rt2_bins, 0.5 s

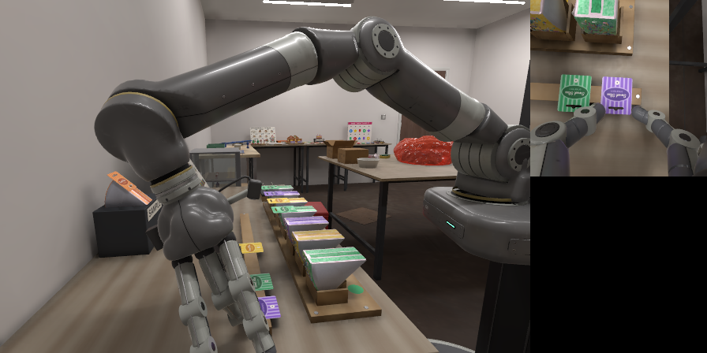R 558 346 823, -39 -12 -91, -31 95 0, 37, tips 0 -31 176, 30 124 157, 0 29 178, -30 125 157. Base. Camera 453 681 1071, 18 -96 -19, -98 -18 -1

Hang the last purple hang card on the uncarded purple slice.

0 128 128 125 128 128 128 208 128 132 128 128 128 128 128 124 128 128 128 128 128 128 128
